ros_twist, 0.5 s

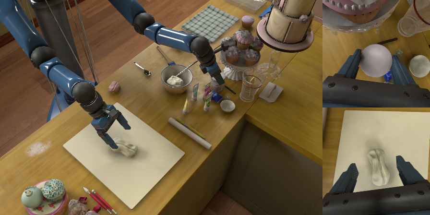R 815 -13 1012, 45 31 -84, 56 -83 0, 84. L 725 509 988, 12 46 -88, 97 -25 0, 64. Camera 1437 -197 1995, -53 31 -79, 49 87 1

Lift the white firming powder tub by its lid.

right_twist: {linear: {x: -0.015, y: 0.021, z: -0.009}, angular: {x: 0.11, y: -0.02, z: 0.18}}
right_gripper: {position: 0.081}
left_twist: {linear: {x: 0.000, y: -0.004, z: 0.022}, angular: {x: 0.00, y: 0.00, z: 0.00}}
left_gripper: {position: 0.054}
